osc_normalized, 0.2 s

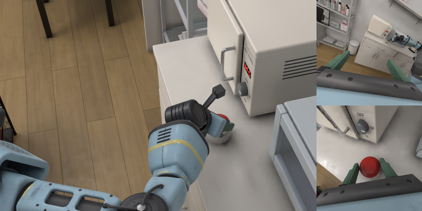R 592 -499 912, 70 -7 -71, -10 -99 0, 61. L 321 343 1122, 62 -71 -32, -69 -69 20, 110. Camera -187 -888 1910, 55 41 -73, 54 -84 -7

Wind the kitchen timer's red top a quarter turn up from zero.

[0.000, 0.000, 0.000, 0.000, 0.000, 0.000, 0.31, 0.000, 0.000, 0.000, 0.000, 0.000, 0.000, -1.00]
